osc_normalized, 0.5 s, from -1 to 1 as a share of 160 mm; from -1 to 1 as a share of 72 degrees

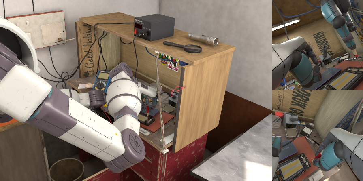R 738 -18 861, 10 -2 -100, 76 -65 8, 0, tips 22 43 153, 24 70 155, 9 56 79. L 791 99 827, 69 -31 -65, -65 11 -75, 0, tips 24 -45 133, 27 -72 136, 9 -54 92. Base. Camera -74 -853 1592, 58 66 -47, 76 -65 3

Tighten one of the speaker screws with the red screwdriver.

[0.015, -0.001, -0.006, 0.002, 0.008, 0.750, 1.00, 0.000, 0.000, 0.000, 0.000, 0.000, 0.000, 0.000, 0.000, 0.000, 0.000, 0.000, 0.000, 0.000, 0.000, 0.000, 1.00, 0.000, 0.000, 0.000, 0.000, 0.000, 0.000, 0.000, 0.000, 0.000, 0.000, 0.000, 0.000]
